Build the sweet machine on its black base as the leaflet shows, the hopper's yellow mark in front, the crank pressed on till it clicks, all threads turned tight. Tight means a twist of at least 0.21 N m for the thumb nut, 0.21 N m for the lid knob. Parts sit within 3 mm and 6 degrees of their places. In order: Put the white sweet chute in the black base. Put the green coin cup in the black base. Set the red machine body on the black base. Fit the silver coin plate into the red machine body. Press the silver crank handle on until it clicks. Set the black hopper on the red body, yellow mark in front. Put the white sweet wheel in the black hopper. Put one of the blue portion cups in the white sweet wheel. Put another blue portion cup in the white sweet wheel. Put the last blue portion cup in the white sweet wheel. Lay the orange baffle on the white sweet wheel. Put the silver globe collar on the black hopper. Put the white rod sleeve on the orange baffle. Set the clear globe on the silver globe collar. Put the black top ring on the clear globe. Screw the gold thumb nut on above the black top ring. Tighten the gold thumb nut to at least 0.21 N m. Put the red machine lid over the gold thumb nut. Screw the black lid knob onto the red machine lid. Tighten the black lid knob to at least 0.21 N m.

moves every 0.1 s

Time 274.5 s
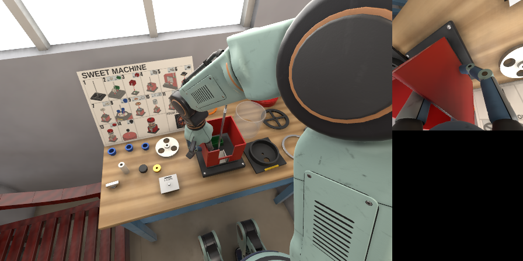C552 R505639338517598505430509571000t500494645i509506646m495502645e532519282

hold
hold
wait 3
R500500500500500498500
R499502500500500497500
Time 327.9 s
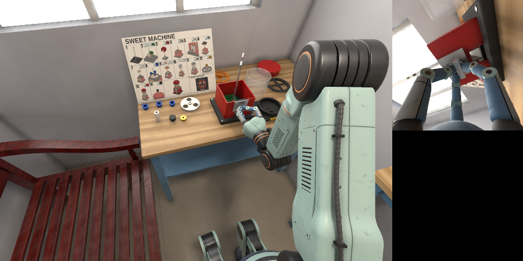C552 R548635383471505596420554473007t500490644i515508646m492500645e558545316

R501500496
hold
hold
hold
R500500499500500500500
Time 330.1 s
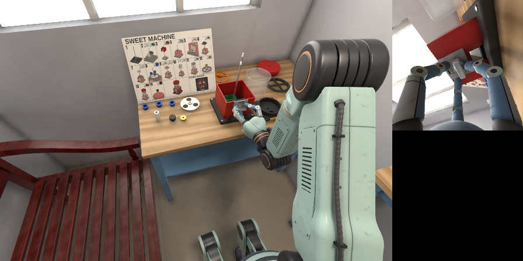C552 R548635383471505596421554473034t500475647i521512646m477514646e558545316

R506499480498502501500t500500499
R506495485493503502500t500499500
R505491494488505504500
R506486499485508505500
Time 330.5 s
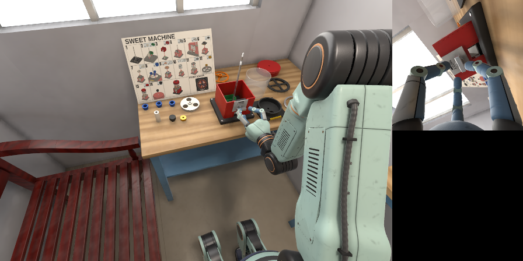C552 R550634377476514596417549472034t500475647i521512646m478513647e557538310

R507482501485510506500
R509479503487511507500
R511477505488512508500
R512475507489512509500
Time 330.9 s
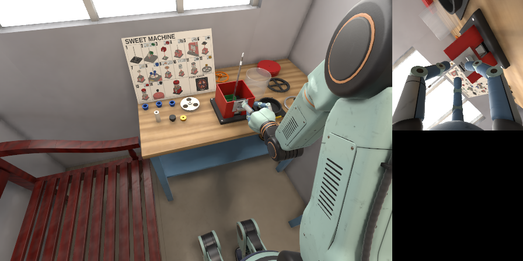C552 R555626379488531594409535477034t500475647i521512646m478512647e552523293

R513475510490513509500
R514478513491514510500
R514482515491514510500
R516487516491513510500
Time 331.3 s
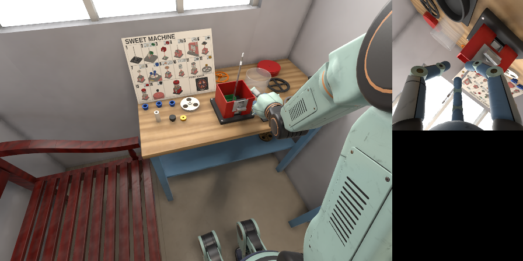C552 R561616384501543590402518493034t500475647i521512646m478512647e549516281

R517492516492513510500
R518497515492513510500
R517501514491513510500
R518504512491514510500
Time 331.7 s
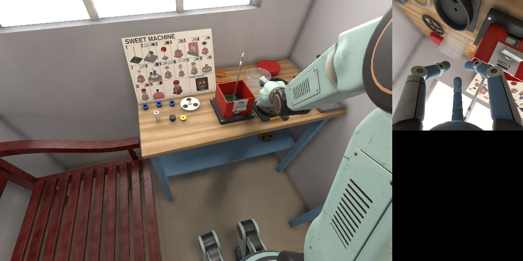C552 R569615390510555583401503511034t500475647i521512646m478512647e549516280

R518507511491513510500
R517510509491513510500
R517512508491513510500
R516513506491513509500
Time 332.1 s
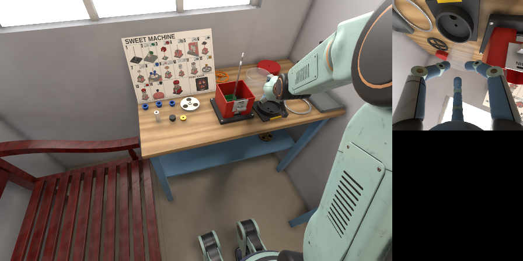C552 R577620394517568572405491531034t500475647i521512646m478512647e551519286

R516513505491513509500
R515513504491513510500
R514513503491513510500
R512514502490513510500
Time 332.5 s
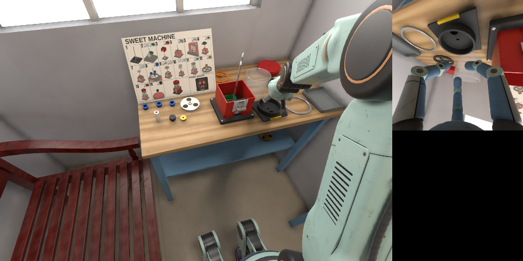C552 R583626396519579558415483550034t500475647i521512646m478512647e553522292

R511514501490513510500
R510513501491513509500
R509513500491513509500
R508512500491513510500
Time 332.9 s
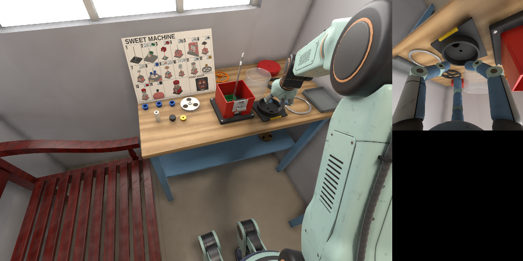C552 R587632395516589542430481568034t500475647i521512646m478512647e557527299

R507511499491513510500
R506511499491513509500
R505510499490513509500
R505509500490513510500
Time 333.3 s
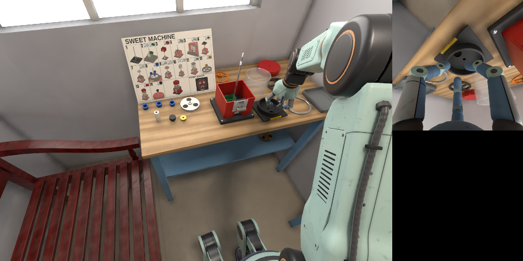C552 R590637394510596526448482583034t500475647i521512646m478512647e560533305

R504508500491512510500
R504506499492511509500
R502504499492510508500
R501503500494507506500
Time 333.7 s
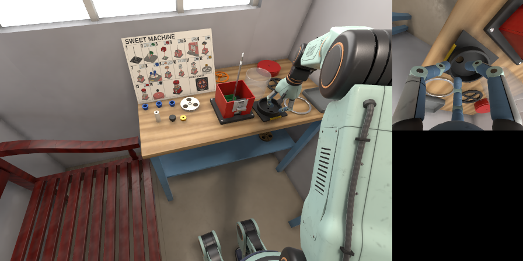C552 R591640394500599513465488593034t500475647i521512646m478512647e565540311

R501502501497505503500
R501501500
hold
hold
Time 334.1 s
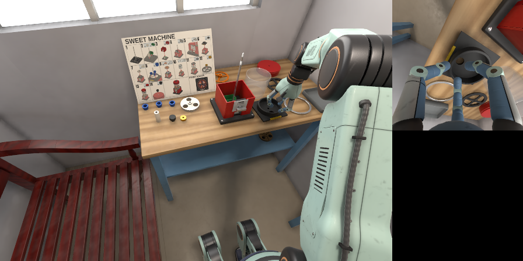C552 R591640394498599510469490595034t500475647i521512646m478512647e566542312

hold
hold
R501509501499500501500
R501517501
R501519501
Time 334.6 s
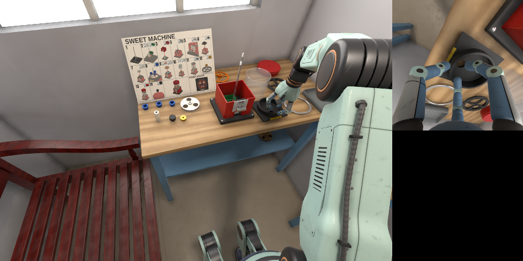C552 R592645394497600509470490595034t500475647i521512646m478512647e567544314

R500516500
R499513500
R500510500
R500505500
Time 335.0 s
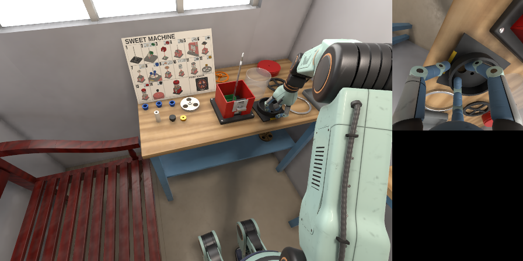C552 R592650394497600509470490595034t500475647i521512646m478512647e567546315

hold
hold
R500500500t500505500i496498500m504498500
hold
Rt500506500m504497500
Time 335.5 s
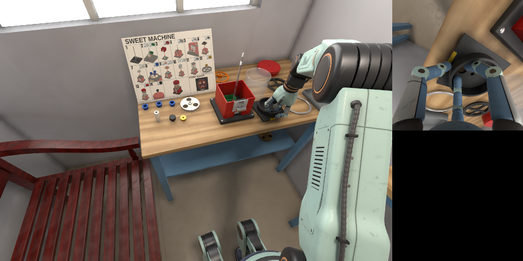C552 R592650394497600509470490595028t500478647i519511646m481511647e567546316

Rt500506500i496498500m504497500
Rt500506500i496498500m504497500
Rt500506500i496498500m504498500
Rt500506499i496498500m505498500
